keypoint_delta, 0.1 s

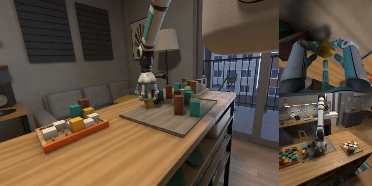R 34 196 724, 0 100 0, -88 0 -47, 55, tips 0 -35 146, 35 -11 146, 21 29 146, -21 29 146, -34 -11 147. Base. Camera 257, -2 22 98, 100 8 0

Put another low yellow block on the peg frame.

R499507500486500492515500509t500507500i494502500m496494500r504495500l507503500 B500500500
